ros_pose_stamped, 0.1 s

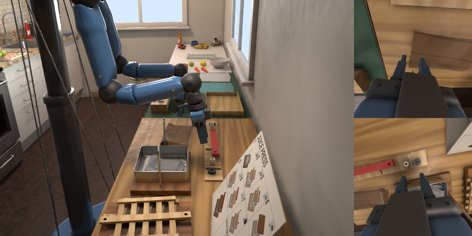R 472 -364 157, 21 -4 -98, -26 -97 -2, 35. L 450 92 77, -1 -5 -100, -35 -94 5, 35. Base. Camera 232 -1426 709, 12 91 -40, 99 -14 -3
right_pose: {position: {x: 0.4720, y: -0.3641, z: 0.1568}, orientation: {x: 0.986, y: -0.129, z: 0.106, w: 0.005}}
right_gripper: {position: 0.0354}
left_pose: {position: {x: 0.4501, y: 0.0920, z: 0.0769}, orientation: {x: 0.984, y: -0.178, z: -0.003, w: 0.025}}
left_gripper: {position: 0.0355}
base: {forward: 0.0000, left: 0.0000, turn_left: 0.000}

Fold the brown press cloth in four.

right_pose: {position: {x: 0.4721, y: -0.3640, z: 0.1568}, orientation: {x: 0.986, y: -0.129, z: 0.105, w: 0.005}}
left_pose: {position: {x: 0.4498, y: 0.0917, z: 0.0737}, orientation: {x: 0.984, y: -0.178, z: -0.003, w: 0.025}}
base: {forward: -0.0001, left: 0.0001, turn_left: 0.000}
